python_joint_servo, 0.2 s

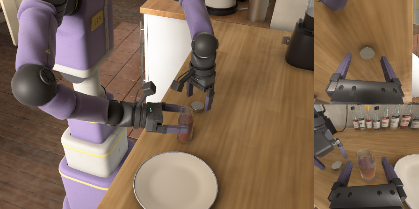R joints 68 64 -119 112 114 51 137, 391 -165 70, 92 38 -13, 38 -92 0, 68. L joints 91 -1 -114 61 100 -68 117, 401 -31 38, -1 1 -100, -84 54 1, 68. Torso joints 435. Camera 550 -759 618, -28 72 -63, 93 36 0
right.servo_j([1.179, 1.112, -2.084, 1.960, 1.986, 0.890, 2.389])
right.gripper.move(0.068)
left.servo_j([1.581, -0.013, -1.987, 1.056, 1.749, -1.195, 2.038])
left.gripper.move(0.068)
torso.move(0.435)

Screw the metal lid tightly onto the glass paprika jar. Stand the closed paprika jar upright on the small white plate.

right.servo_j([1.185, 1.039, -2.121, 1.879, 1.989, 0.919, 2.429])
left.servo_j([1.557, -0.036, -2.046, 1.015, 1.779, -1.135, 2.015])
